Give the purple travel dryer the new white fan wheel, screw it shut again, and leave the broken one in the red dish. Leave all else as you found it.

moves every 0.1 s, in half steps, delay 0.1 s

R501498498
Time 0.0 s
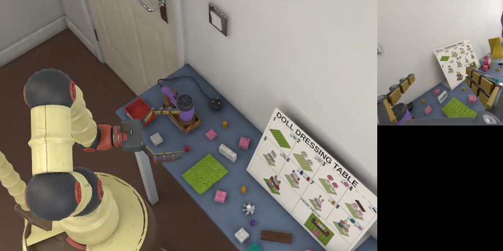C557 R480834458599507507505520402132e414729424

B500502500
B500508500
R499496497 B499515500
B499523500
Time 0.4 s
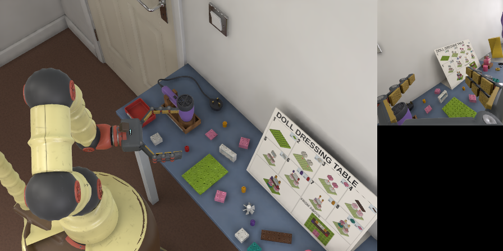C557 R478834460599507507505520402132e411729425

B499531500
B499537500
B498543500
B498549500
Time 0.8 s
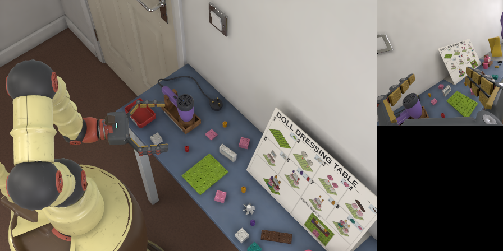C557 R465834468599507507505520402132e398729433

B498553500
B498557501
B497559501
B497560500
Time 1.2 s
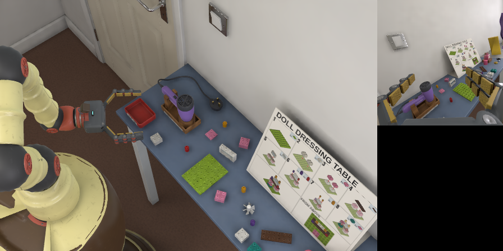C557 R444834480599507507505520402132e378729445

B498561500
B498560500
B498558500
B498555500
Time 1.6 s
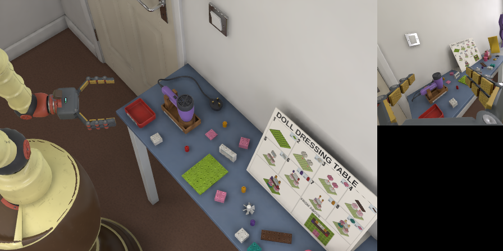C557 R422834493599507507505520402132e356729458

B498551500
B498546500
B498541501
B498534501
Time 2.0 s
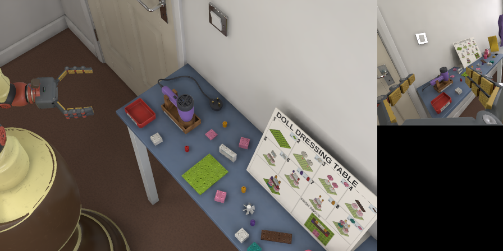C557 R405834504599507507505520402132e339729469

B499527500
B499520500
B499512500
hold
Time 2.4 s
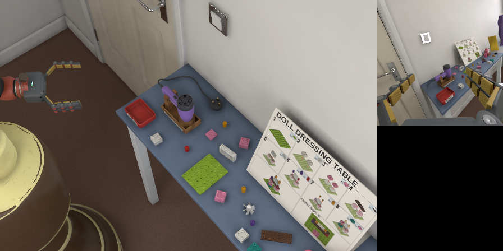C557 R397834508599507507505520402132e331729473

hold
hold
hold
hold
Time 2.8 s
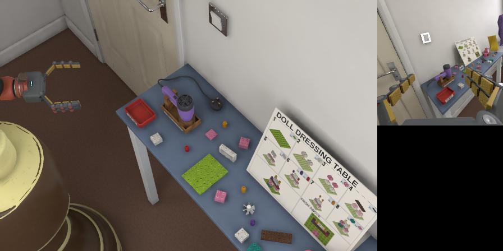C557 R398834508599507507505520402132e331729473

R505480493510508502500
R514464486522516505500
R524460480534526508500
R527466477541534506500
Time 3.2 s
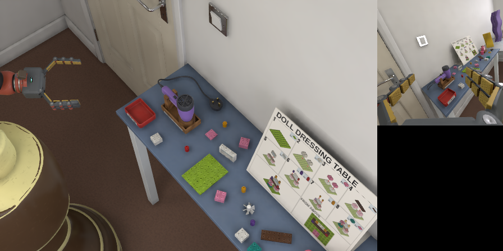C557 R400828506599510498494534406132e332725468

R527474477546538504500
R526480478549540503500
R524486478549540501500
R523490477550542499500
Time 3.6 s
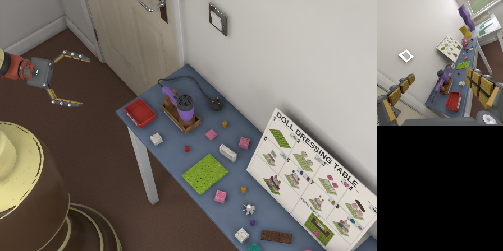C557 R405824502595518474469563429132e335723465

R523494477549542497500
R521498481550542495500
R520502482548544494500
R518504484547544491500
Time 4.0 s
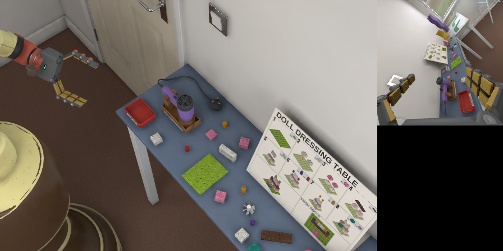C557 R410825498584528454455584469132e338724466

R517508485548544490500e520504519
R518510488546546489500e521500522
R519510491545546486500e523502523
R519512491543548485500
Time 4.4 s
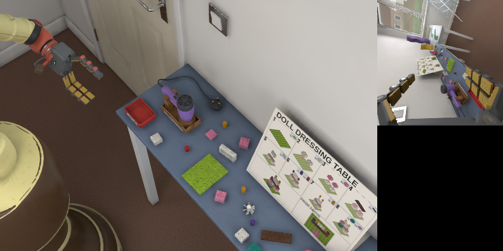C557 R413827497568540439460590515132e342725470

R520514493544548484500
R520516498543550481500
R522516500541550480500
R523516501541552480500
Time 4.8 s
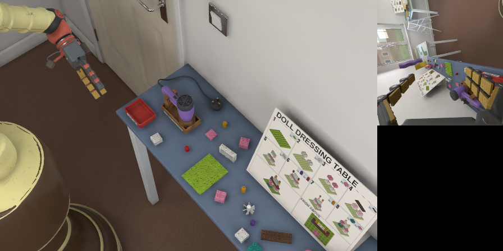C557 R418831497550553431485583553132e347727473

R525518502539552479500
R528518505537554479500
R531518509537554479500
R533518509535556478500
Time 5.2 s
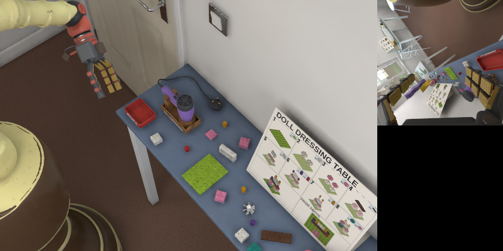C557 R424835499531566431524565572132e354729475

R535516510533556477500
R538516512533558477500
R543514511533558477500
R547514511532560476500
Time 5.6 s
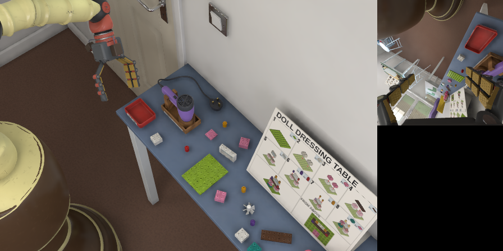C557 R432839502514578439564540565132e362732477

R551512513530562476500
R553510513529562477500
R558508511529562477500
R561506510529562477500
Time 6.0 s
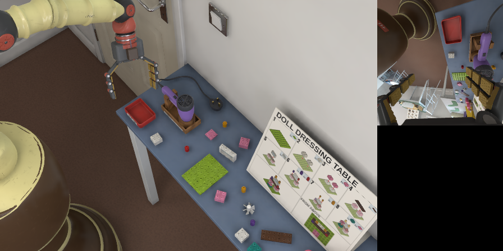C557 R444842505502588452593516533132e371735477

R566504508526564478500
R569500507526566480500
R574498505526566480500
R577496502526566480500
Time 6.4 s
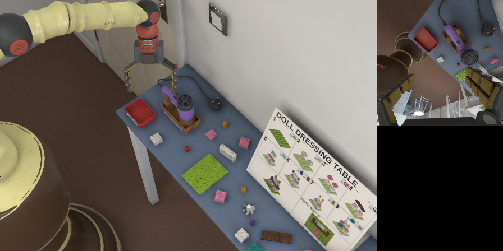C557 R459843507495595470599501485132e381737475

R580492496525566482500
R581490493526566485500
R583486489524564484500
R577484487521558485500
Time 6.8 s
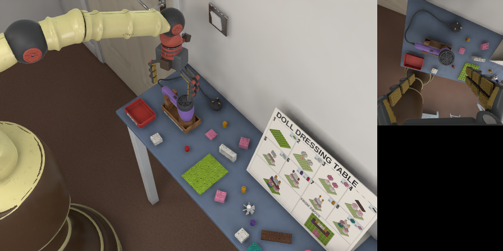C557 R475842507495599488583497444132e388739472

R559484488518546488500
R541486491514532493500
R519490495507516494500
Re503528499
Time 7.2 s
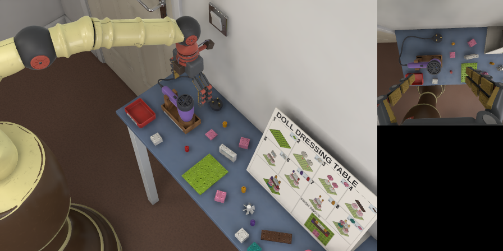C557 R487840505499600500561501421132e394741468

hold
hold
R487522505500496500460
R478548510500494500460
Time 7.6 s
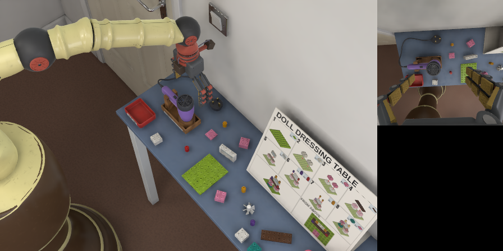C557 R487841505500600500562500422132e393742468

R467568517500494500460
R468568519501496498500
R473560513
R487542505501498498460
